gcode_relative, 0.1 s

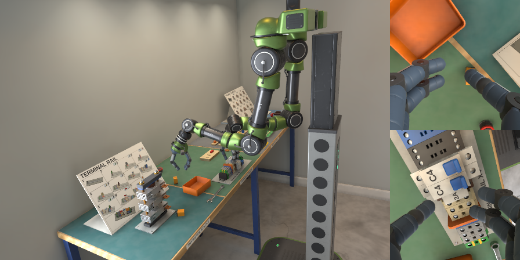R 388 2 85, -6 0 -100, -95 31 6, 45, tips 0 -33 145, 12 35 147, -12 24 145. L 555 260 123, 1 0 -100, 77 64 1, 23, tips 0 20 145, 12 -20 147, -12 -20 147. Base. Camera -268 1414 779, 50 -81 -31, -86 -50 -10

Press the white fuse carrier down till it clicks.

T1 G91 G1 X-6.3 Y0.6 Z1.5 A-0.9 B-0.7 C0.3 S45.2
T2 G91 G1 X0.0 Y0.0 Z0.0 A0.0 B0.0 C0.0 S23.2
